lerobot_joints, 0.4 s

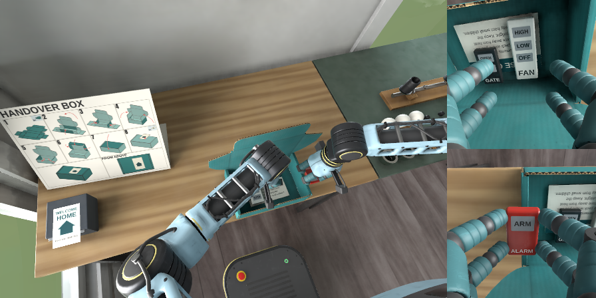R joints 56 39 -93 105 57 -74 -18, 382 -125 917, 1 0 -100, 1 100 0, 26, tips 19 -20 130, 19 23 130, -19 22 131, -19 -21 130. L joints 37 23 -70 95 39 -82 -35, 408 39 909, 9 -7 -99, 16 99 -6, 52, tips 19 34 131, 19 -34 131, -19 -34 131, -19 34 131. Torso joints 877. Base. Camera 231 214 1607, 40 -14 -91, -28 -96 2
{"right_j1.pos": 55.8, "right_j2.pos": 39.2, "right_j3.pos": -92.5, "right_j4.pos": 104.7, "right_j5.pos": 56.7, "right_j6.pos": -74.5, "right_j7.pos": -18.4, "right_grip.pos": 24, "right_thumb_x.pos": 18.6, "right_thumb_y.pos": -19.8, "right_thumb_z.pos": 130.2, "right_index_x.pos": 18.6, "right_index_y.pos": 22.7, "right_index_z.pos": 130.4, "right_middle_x.pos": -18.6, "right_middle_y.pos": 21.9, "right_middle_z.pos": 130.5, "right_ring_x.pos": -18.6, "right_ring_y.pos": -20.9, "right_ring_z.pos": 130.4, "left_j1.pos": 36.5, "left_j2.pos": 23.3, "left_j3.pos": -70.1, "left_j4.pos": 94.9, "left_j5.pos": 39.3, "left_j6.pos": -82.0, "left_j7.pos": -35.1, "left_grip.pos": 46, "left_thumb_x.pos": 18.5, "left_thumb_y.pos": 34.0, "left_thumb_z.pos": 130.7, "left_index_x.pos": 18.6, "left_index_y.pos": -33.8, "left_index_z.pos": 130.8, "left_middle_x.pos": -18.6, "left_middle_y.pos": -33.8, "left_middle_z.pos": 131.0, "left_ring_x.pos": -18.6, "left_ring_y.pos": 33.9, "left_ring_z.pos": 131.1, "t1.pos": 876.9, "forward.pos": 0.0, "left.pos": 0.0, "turn_left.pos": 0.0}

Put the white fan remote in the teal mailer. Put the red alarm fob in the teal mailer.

{"right_j1.pos": 52.1, "right_j2.pos": 20.4, "right_j3.pos": -95.1, "right_j4.pos": 90.0, "right_j5.pos": 51.3, "right_j6.pos": -73.2, "right_j7.pos": -11.7, "right_grip.pos": 10, "right_thumb_x.pos": 18.6, "right_thumb_y.pos": -8.2, "right_thumb_z.pos": 126.1, "right_index_x.pos": 18.6, "right_index_y.pos": 4.4, "right_index_z.pos": 123.9, "right_middle_x.pos": -18.6, "right_middle_y.pos": 3.6, "right_middle_z.pos": 123.9, "right_ring_x.pos": -18.6, "right_ring_y.pos": -4.8, "right_ring_z.pos": 125.2, "left_j1.pos": 38.0, "left_j2.pos": 57.0, "left_j3.pos": -68.7, "left_j4.pos": 117.2, "left_j5.pos": 54.8, "left_j6.pos": -61.4, "left_j7.pos": -83.7, "left_grip.pos": 47, "left_thumb_x.pos": 18.5, "left_thumb_y.pos": 34.7, "left_thumb_z.pos": 130.7, "left_index_x.pos": 18.6, "left_index_y.pos": -34.2, "left_index_z.pos": 130.8, "left_middle_x.pos": -18.6, "left_middle_y.pos": -33.6, "left_middle_z.pos": 131.1, "left_ring_x.pos": -18.6, "left_ring_y.pos": 34.4, "left_ring_z.pos": 131.2, "t1.pos": 877.1, "forward.pos": -0.1, "left.pos": 0.0, "turn_left.pos": 0.0}
